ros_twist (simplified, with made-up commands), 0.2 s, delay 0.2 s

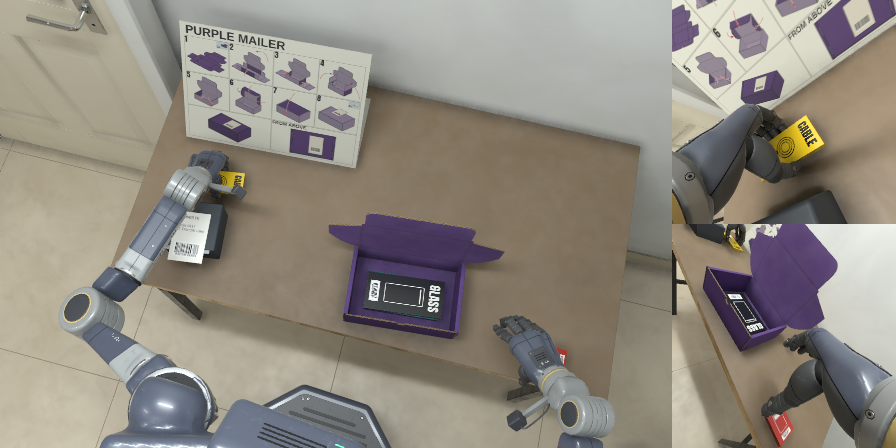R 379 -324 936, 11 9 -99, 76 63 14, 96, tips 15 -11 123, 21 102 125, 4 104 125, -13 105 122, -28 101 104. L 590 394 801, -3 0 -100, -98 -17 3, 50, tips 16 -14 124, 21 -79 125, 3 -79 125, -13 -79 121, -28 -88 110. Base. Camera 107 -60 2279, 30 10 -95, 31 -95 -1

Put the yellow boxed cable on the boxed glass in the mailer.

right_twist: {linear: {x: -0.002, y: 0.000, z: 0.001}, angular: {x: 0.00, y: 0.00, z: 0.00}}
right_gripper: {position: 0.096}
right_thumb: {thumb_x: 0.000, thumb_y: 0.000, thumb_z: 0.000}
right_index: {index_x: 0.000, index_y: 0.000, index_z: 0.000}
right_middle: {middle_x: 0.000, middle_y: 0.000, middle_z: 0.000}
right_ring: {ring_x: 0.000, ring_y: 0.000, ring_z: 0.000}
right_little: {little_x: 0.000, little_y: 0.000, little_z: 0.000}
left_twist: {linear: {x: -0.038, y: -0.121, z: 0.158}, angular: {x: -0.09, y: -0.18, z: 0.01}}
left_gripper: {position: 0.035}
left_thumb: {thumb_x: 0.000, thumb_y: 0.000, thumb_z: 0.000}
left_index: {index_x: 0.000, index_y: 0.000, index_z: 0.000}
left_middle: {middle_x: 0.000, middle_y: 0.000, middle_z: 0.000}
left_ring: {ring_x: 0.000, ring_y: 0.000, ring_z: 0.000}
left_little: {little_x: 0.000, little_y: 0.000, little_z: 0.000}
cmd_vel: {linear: {x: 0.000, y: 0.000}, angular: {z: 0.00}}
